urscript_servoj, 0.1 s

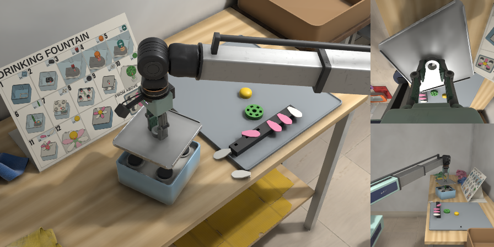R joints 37 97 251 251 0 -98 -36, 807 -579 179, -1 0 -100, -3 -100 0, 29. Torso joints 596. Base. Camera 1320 125 1109, -45 -52 -72, -76 65 0
servoj([0.6514, 1.6966, 0.251, 0.251, -0.0052, -1.7062, -0.6202])
rq_move(178)
set_torso([0.596])
set_base([0.000, 0.000, 0.0000])

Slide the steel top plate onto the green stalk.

servoj([0.6541, 1.6813, 0.250, 0.250, 0.0019, -1.6831, -0.6294])
rq_move(255)
